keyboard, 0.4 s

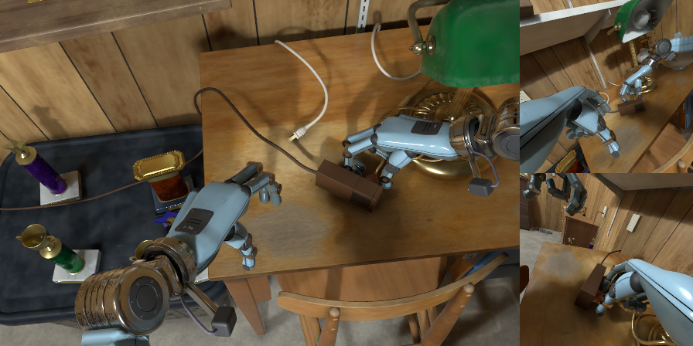R 134 765 377, -15 96 -26, -86 1 52, 35, tips 16 63 127, 26 114 127, 7 115 127, -9 63 71, -20 61 62. L -52 641 240, 30 95 -7, -31 3 -95, 80, tips 16 -41 127, 25 -137 128, 6 -138 128, -9 -63 71, -20 -61 63. Camera 794, -7 89 45, 100 8 0

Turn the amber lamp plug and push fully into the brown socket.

R> x16 thumb 0 5 0 index 0 -5 0 middle 0 -5 0
